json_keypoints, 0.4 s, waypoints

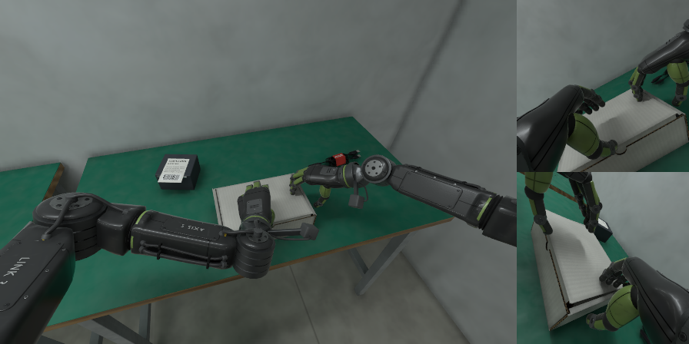R 547 -165 90, 11 24 -96, 51 82 26, 61, tips 15 7 124, 22 82 125, 5 84 125, -13 87 122, -28 89 109. L 480 -48 132, 45 -20 -87, -89 -12 -44, 64, tips 14 -10 124, 21 -89 126, 4 -89 125, -13 -90 122, -27 -92 108. Base. Head -3 44. Camera 105 -6 634, 71 -4 -70, -5 -100 0
{"right": {"points": [533.7, -193.5, 205.9, 526.7, -198.0, 79.5, 568.2, -131.5, 101.0], "thumb": [15.3, 6.7, 124.5], "index": [21.6, 81.8, 125.4], "middle": [4.6, 84.2, 125.2], "ring": [-12.6, 86.5, 121.8], "little": [-27.6, 88.9, 109.1]}, "left": {"points": [425.9, -24.2, 235.8, 442.6, -53.4, 113.1, 517.7, -43.3, 149.9], "thumb": [14.1, -10.0, 124.1], "index": [20.8, -89.2, 125.6], "middle": [4.1, -89.4, 124.9], "ring": [-12.7, -89.6, 121.8], "little": [-27.3, -91.7, 108.3]}, "base": [0.0, 0.0, 0.000], "head": [-0.051, 0.774]}

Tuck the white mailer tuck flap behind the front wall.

{"right": {"points": [528.2, -188.6, 192.0, 523.5, -199.0, 65.9, 562.5, -130.8, 84.7], "thumb": [15.4, 6.6, 124.5], "index": [21.4, 82.1, 125.9], "middle": [5.0, 83.6, 125.1], "ring": [-12.6, 86.7, 121.8], "little": [-27.4, 88.6, 109.1]}, "left": {"points": [416.8, -3.8, 256.8, 430.6, -33.5, 132.8, 511.3, -22.7, 172.2], "thumb": [15.2, -4.4, 124.7], "index": [20.7, -89.4, 125.6], "middle": [4.1, -89.6, 124.9], "ring": [-12.7, -89.8, 121.8], "little": [-27.2, -91.8, 108.3]}, "base": [-0.1, 0.0, 0.000], "head": [-0.048, 0.774]}
